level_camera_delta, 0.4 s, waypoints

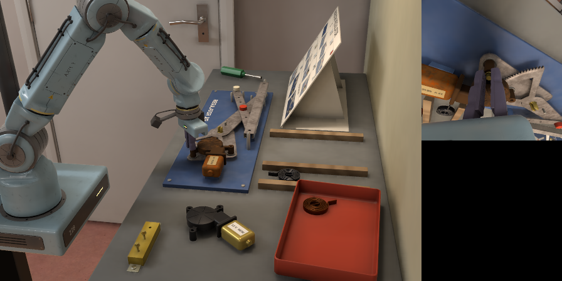R -86 672 1299, 0 100 0, -49 0 87, 9. Base. Camera 727, -2 46 89, 100 4 0

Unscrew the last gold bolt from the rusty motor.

R501500495499420500491
